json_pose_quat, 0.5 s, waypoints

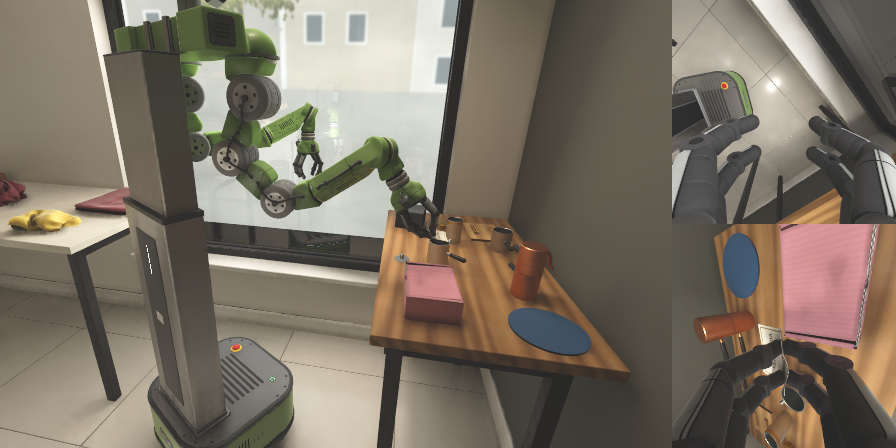R 332 -612 970, 32 -50 -81, -41 70 -59, 0, tips 19 -6 146, 18 5 146, -18 6 147, -18 -5 146. L 541 80 979, 0 0 -100, 98 -20 0, 50, tips 18 33 147, 18 -34 147, -18 -33 147, -18 33 147. Base. Camera -486 -991 1308, 70 62 -35, 67 -75 3
{"right": {"position": [0.332, -0.612, 0.970], "rotation": [0.091, -0.252, 0.916, -0.298], "gripper": 0.000, "thumb": [0.019, -0.006, 0.146], "index": [0.018, 0.005, 0.146], "middle": [-0.018, 0.006, 0.147], "ring": [-0.018, -0.005, 0.146]}, "left": {"position": [0.541, 0.080, 0.979], "rotation": [0.002, 0.775, 0.632, 0.000], "gripper": 0.050, "thumb": [0.018, 0.033, 0.147], "index": [0.018, -0.034, 0.147], "middle": [-0.018, -0.033, 0.147], "ring": [-0.018, 0.033, 0.147]}, "base": [0.000, 0.000, 0.000]}

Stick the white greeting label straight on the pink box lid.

{"right": {"position": [0.236, -0.669, 0.940], "rotation": [0.084, -0.263, 0.914, -0.296], "thumb": [0.019, 0.005, 0.140], "index": [0.018, -0.014, 0.136], "middle": [-0.018, -0.015, 0.135], "ring": [-0.018, 0.011, 0.138]}, "left": {"index": [0.018, -0.033, 0.147], "ring": [-0.018, 0.034, 0.147]}}
